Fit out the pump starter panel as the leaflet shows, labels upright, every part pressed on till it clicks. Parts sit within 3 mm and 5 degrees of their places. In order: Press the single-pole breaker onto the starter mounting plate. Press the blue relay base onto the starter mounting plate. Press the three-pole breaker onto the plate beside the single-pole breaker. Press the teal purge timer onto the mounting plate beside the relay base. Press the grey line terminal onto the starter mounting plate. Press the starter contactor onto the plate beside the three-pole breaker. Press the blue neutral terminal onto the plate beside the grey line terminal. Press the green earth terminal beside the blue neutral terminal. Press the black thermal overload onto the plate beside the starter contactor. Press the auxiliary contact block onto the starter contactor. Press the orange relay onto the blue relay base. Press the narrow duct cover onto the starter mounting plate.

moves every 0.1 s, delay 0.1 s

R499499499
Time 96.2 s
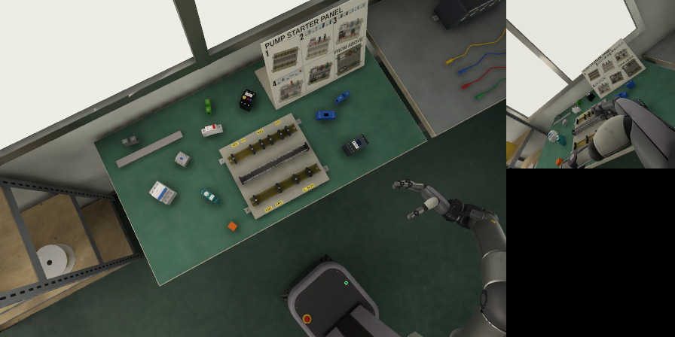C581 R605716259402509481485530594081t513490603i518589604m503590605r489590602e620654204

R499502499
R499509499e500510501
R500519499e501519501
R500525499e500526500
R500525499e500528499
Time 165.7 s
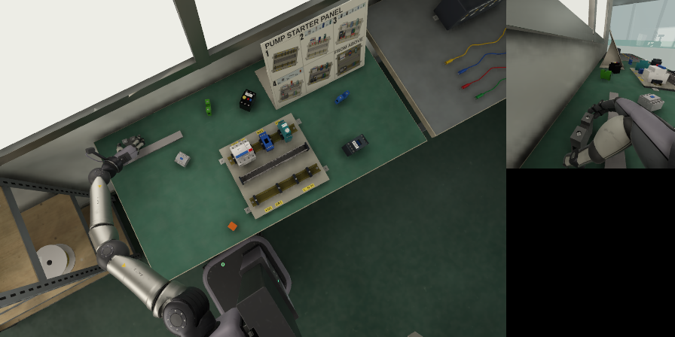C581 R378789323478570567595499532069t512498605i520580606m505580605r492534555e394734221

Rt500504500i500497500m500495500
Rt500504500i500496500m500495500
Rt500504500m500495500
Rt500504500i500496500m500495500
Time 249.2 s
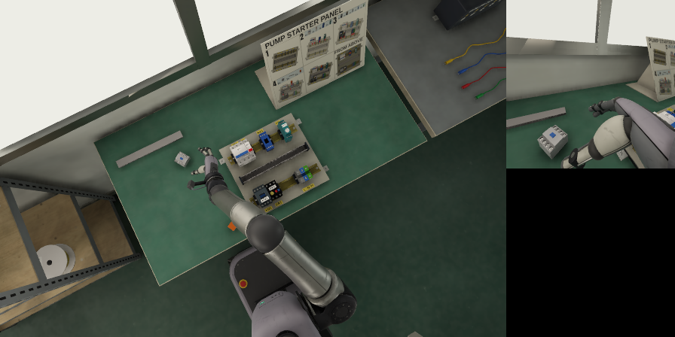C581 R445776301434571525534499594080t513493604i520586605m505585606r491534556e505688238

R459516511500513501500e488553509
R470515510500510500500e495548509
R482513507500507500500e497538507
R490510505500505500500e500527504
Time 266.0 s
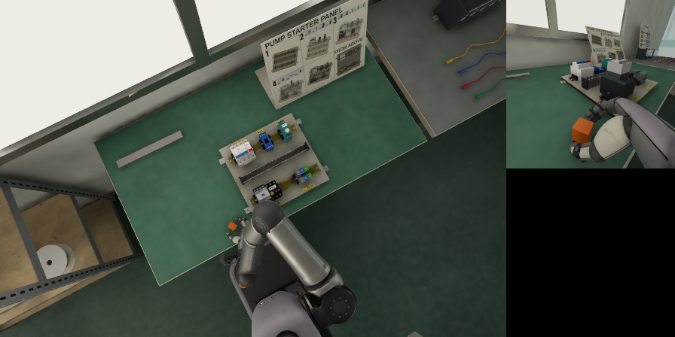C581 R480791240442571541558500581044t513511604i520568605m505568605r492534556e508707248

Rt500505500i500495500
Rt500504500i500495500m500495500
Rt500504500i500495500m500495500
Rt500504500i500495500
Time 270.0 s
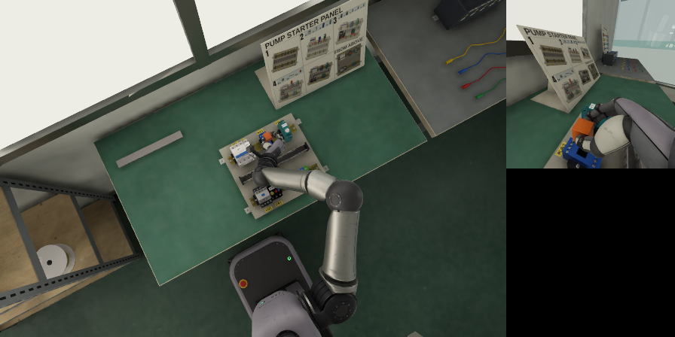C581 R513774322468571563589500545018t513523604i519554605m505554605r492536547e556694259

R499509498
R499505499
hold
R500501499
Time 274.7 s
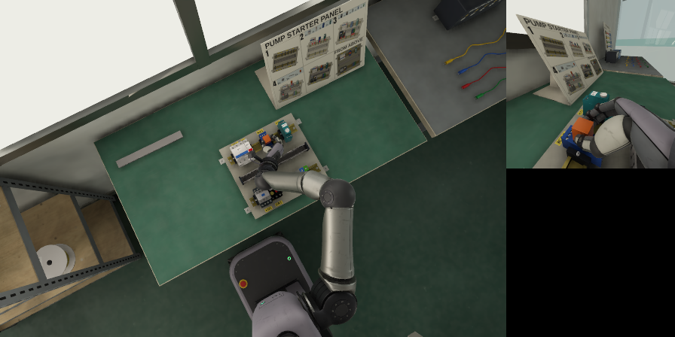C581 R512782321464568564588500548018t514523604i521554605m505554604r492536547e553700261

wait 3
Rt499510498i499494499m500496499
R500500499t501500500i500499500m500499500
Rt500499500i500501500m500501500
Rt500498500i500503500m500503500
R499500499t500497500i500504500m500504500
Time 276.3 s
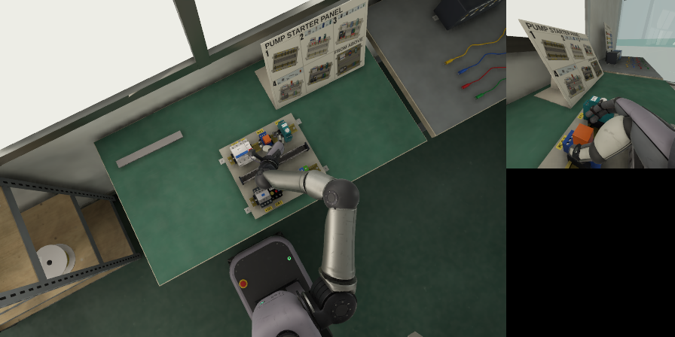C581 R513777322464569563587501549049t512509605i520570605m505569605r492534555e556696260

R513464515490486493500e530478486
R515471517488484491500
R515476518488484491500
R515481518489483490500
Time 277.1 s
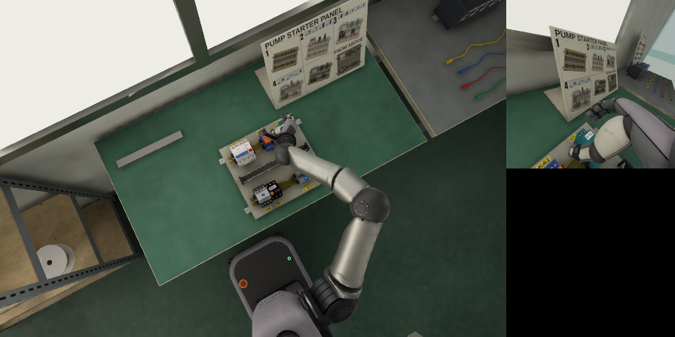C581 R521761331462586533567500574049t512508605i520570605m505570605r492534555e569686254

R508494510495490493500
hold
R502498502
hold
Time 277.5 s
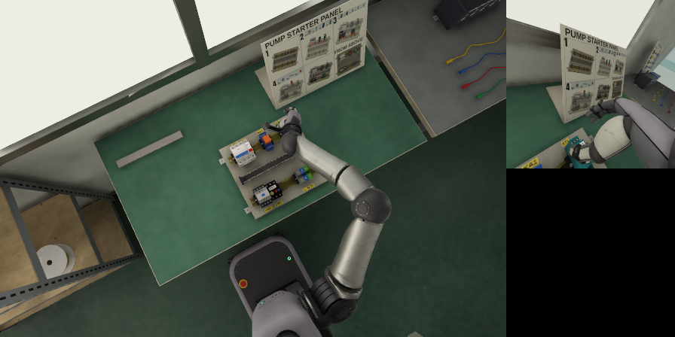C581 R525760335466591523558500582049t512508605i520570605m505570605r492534555e569685253

hold
hold
hold
B502502507
B504506519
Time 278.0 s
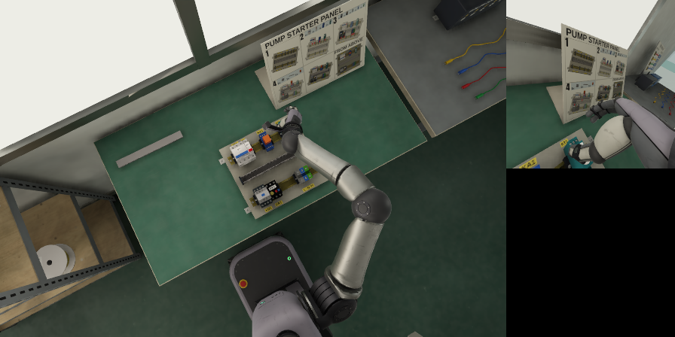C581 R525760335466591523557500582049t512508605i520570605m505570605r492534555e569686253

B507510532
B509514545
B511517556
B512520565
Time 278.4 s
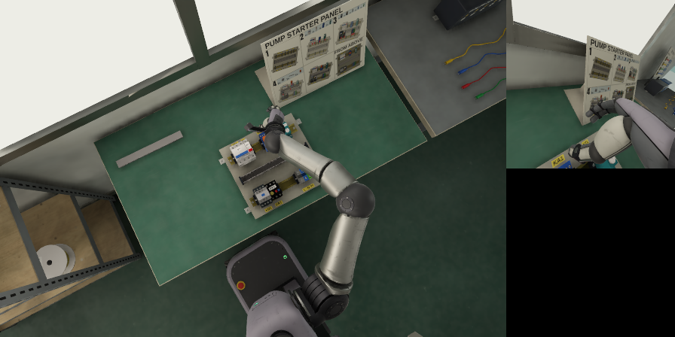C581 R505759335464591520550500587049t512508605i520570605m505570605r492534555e556686257

B514522571
B515523575
B515524576
B514523575
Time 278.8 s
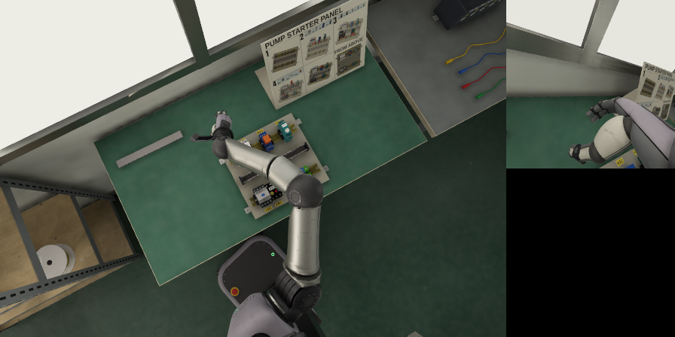C581 R459760328461591512531500595049t512508605i520570605m505570605r492534555e525686263

B513522571
B512520565
B511517556
B509514545
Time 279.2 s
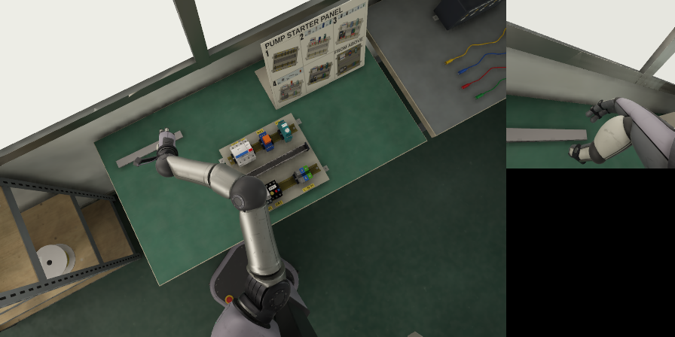C581 R413760311460591504510500599049t512508605i520570605m505570605r492534555e492686261

B507510532
B504506519
hold
hold
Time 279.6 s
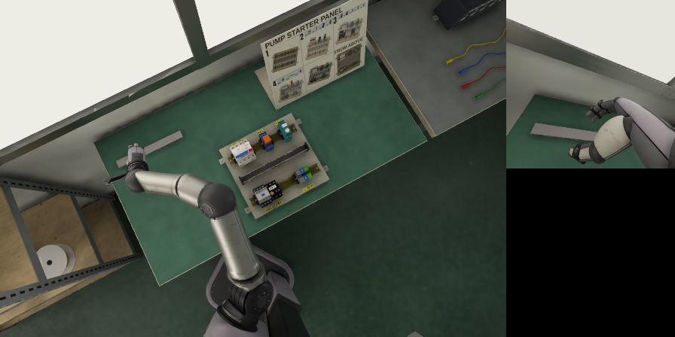C581 R393760299460592500500500600049t512508605i520570605m505570605r492534555e476686257

hold
hold
hold
hold
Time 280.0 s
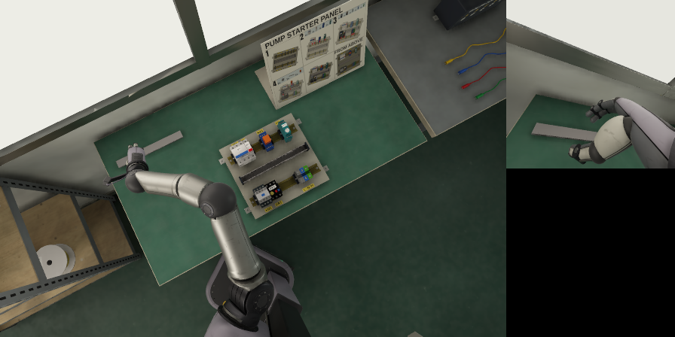C581 R393760299459591499500500600049t512508605i520570605m505570605r492534555e476686257

hold
hold
R500505505500495496500
R500511511501491492500
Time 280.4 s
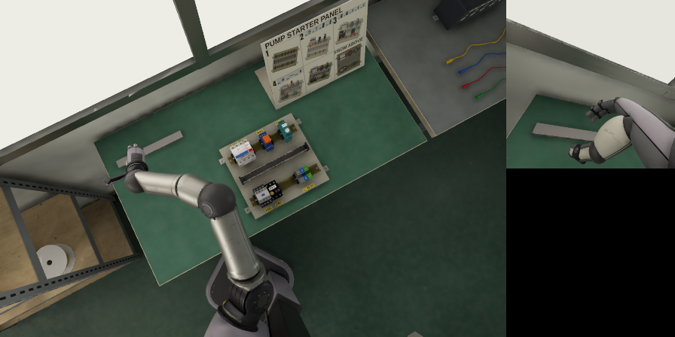C581 R393760299459591499500500600049t512508605i520570605m505570605r492534555e476686257

R501518518501487488500
R501522521502484486500
R501525522503483485500
R500527521503483485500
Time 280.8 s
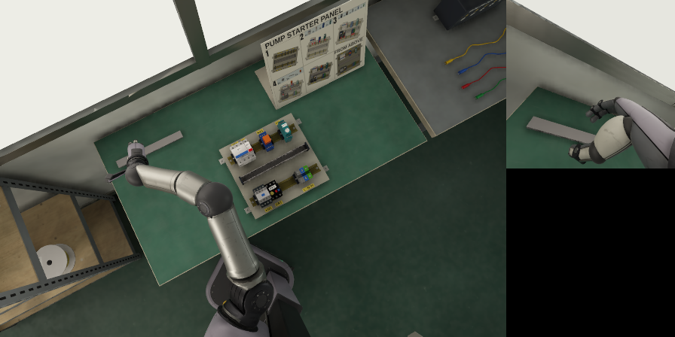C581 R393765303470595496488500599049t512508605i520570605m505570605r492534555e474689258

R500531521504483485500
R501534521505483486500
R501537519505484487500
R501539517505486488500
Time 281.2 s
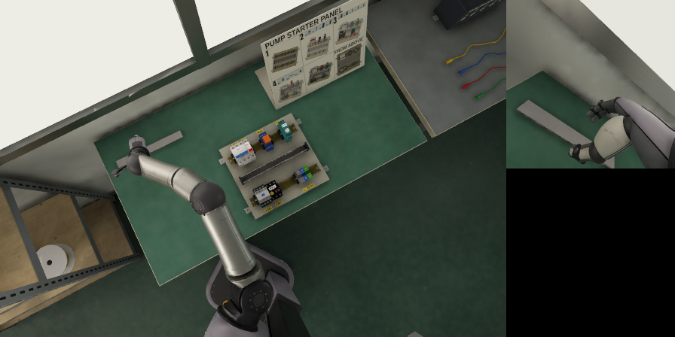C581 R394774311487599495470501595049t512508605i520570605m505570605r492534555e468698260

R501537513504489491500
R501533509504492494500
R501525504
R501518502
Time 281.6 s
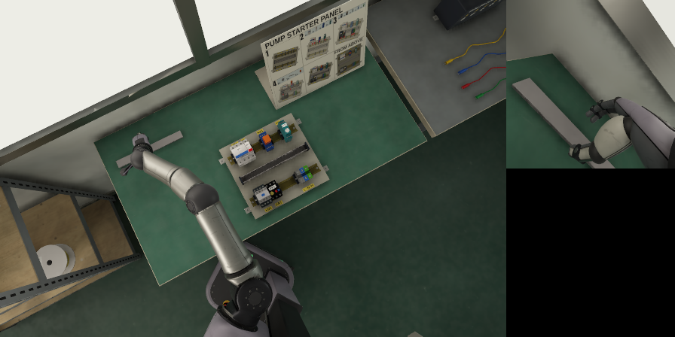C581 R395787316499600499457501590049t512508605i520570605m505570605r492534555e463709259

R501511500501499499500
R500506500
hold
hold
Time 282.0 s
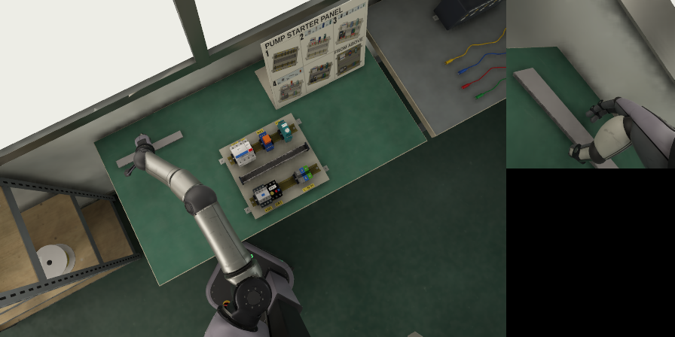C581 R395792317500600500455500589049t512508605i520570605m505570605r492534555e462713259

hold
hold
R501500500
R501502502500500501500
R501505502
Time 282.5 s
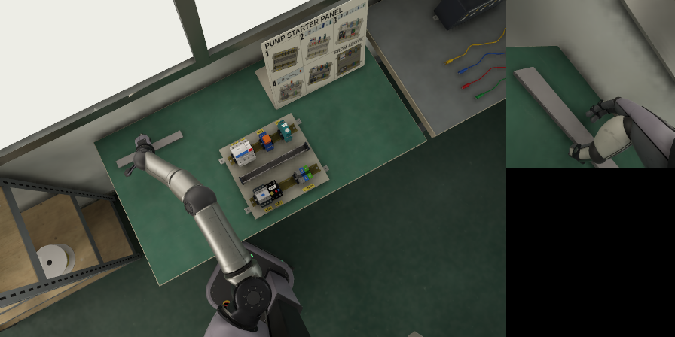C581 R395792317500600500455500589049t512508605i520570605m505570605r492534555e461713259

R501508501
R500509499
R500508499
hold
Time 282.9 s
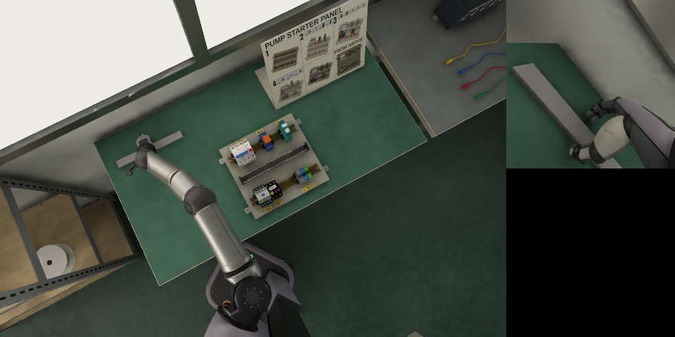C581 R395795318499600500455500589049t512508605i520570605m505570605r492534555e461715259

R501503499
hold
hold
hold
Rt500504500i500495500m500496500
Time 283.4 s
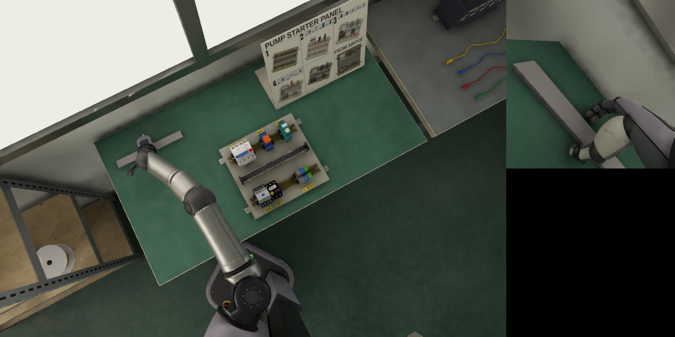C581 R395796318499600500455500589049t512508605i520570605m505570605r492534555e460717258

Rt500505500i500494500m500495500
Rt500505500
Rt500504500i500495500m500495500
Rt500504500i500495500m500495500
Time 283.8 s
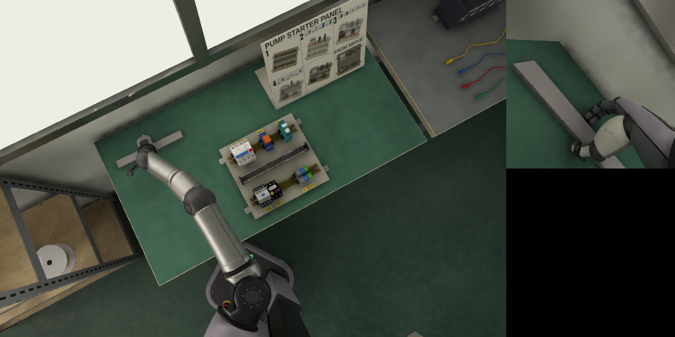C581 R395796318499600500455500589039t513513605i520565605m505565605r492534555e460717258

Rt500504500m500496500
Rt500504500i500496500m500496500
Rt500505500i500496500m500496500
Ri500496500m500496500
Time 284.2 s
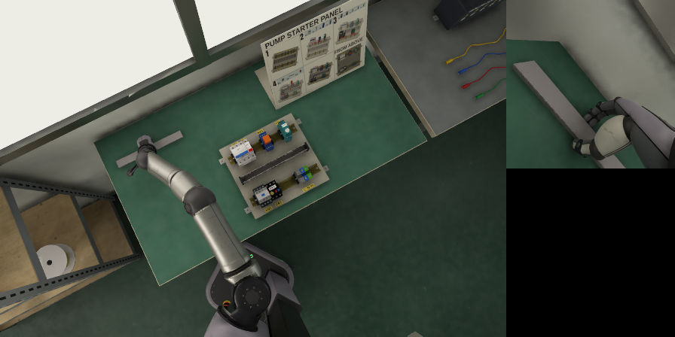C581 R395796317499600500455500589030t513517605i520559605m505559605r492534555e460717258

Rt500501499i500496500m500495500
Rt500506499i500499500m500498500
Rt501515497i499496499m500496498r500500498
R500499498t502523494i499493498m499493497
Ri499491497m499491496r500500498
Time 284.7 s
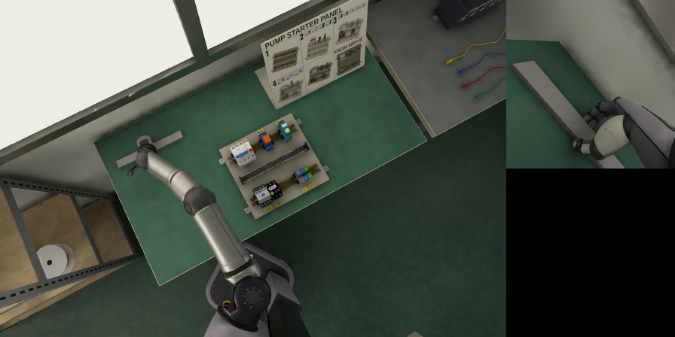C581 R395796318499600500455500589026t513519605i520557605m506557605r492534555e460717258

Rt502522494i499489497m499489496r500500498
Rr500500498
Rm500489496r500500498
Rt502521493r500500498e487493492
Re482490489
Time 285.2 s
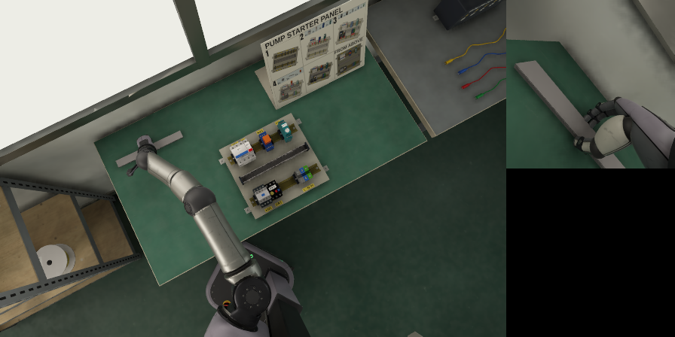C581 R395796317499600500455500589024t513520605i520557605m505557605r492534551e460717258

Rr500500498
R502491499e490486493
R504480499e499477496
R515468498r500501498e506461499
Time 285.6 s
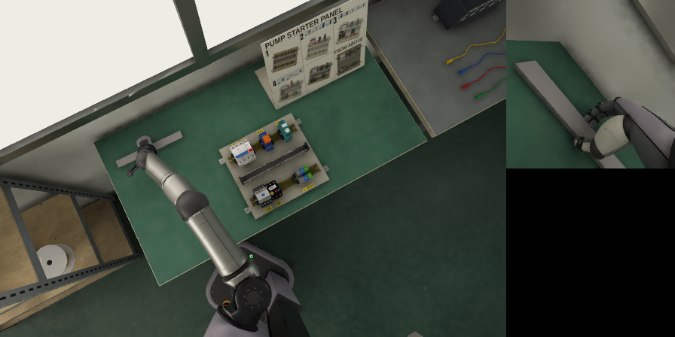C581 R395795317500600500455500589024t513520604i520557605m505557605r492534549e456714256

R529460495
R545458493
R558461491
R567467489r500501500
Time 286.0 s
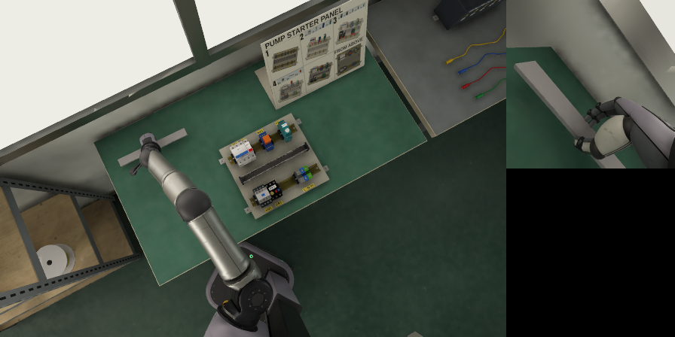C581 R404784316499600501455499589024t513520604i520557605m505557605r492535547e460699255

R572472488e528445485
R573476487e520451479
R574478487e511458475
R575481487e505465474
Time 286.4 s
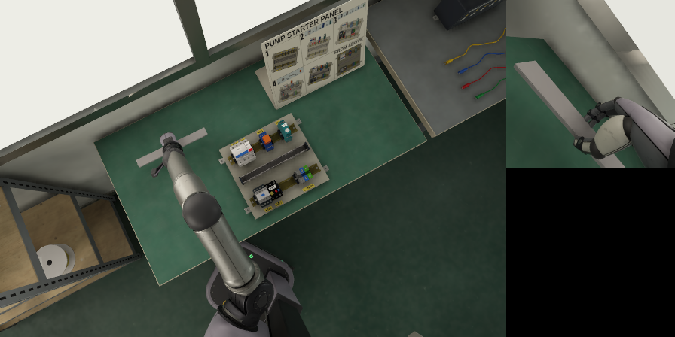C581 R425775314499600501455499589024t513520604i520557605m505557605r492536547e468680251

R576483487e506472478
R576485488e512477484
R575487488500499500500
R575489488
